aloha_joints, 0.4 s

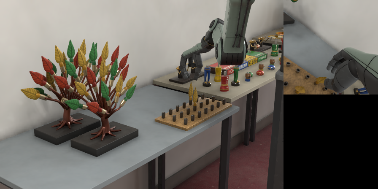R joints 64 23 76 29 -77 -53, 441 -489 156, 0 0 -100, 98 -20 0, 28, tips 19 33 148, 31 79 150, 8 80 150, -13 49 80. Torso joints 751. Camera -335 1429 780, 45 -83 -33, -88 -47 -1
[1.116, 0.409, 1.322, 0.514, -1.336, -0.932, 0.24, 0.019, 0.033, 0.148, 0.031, 0.079, 0.150, 0.008, 0.080, 0.150, -0.013, 0.049, 0.080, 0.751]

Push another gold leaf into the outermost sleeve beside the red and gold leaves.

[1.113, 0.408, 1.291, 0.515, -1.306, -0.945, 0.21, 0.019, 0.035, 0.148, 0.031, 0.077, 0.150, 0.008, 0.077, 0.150, -0.013, 0.049, 0.080, 0.751]
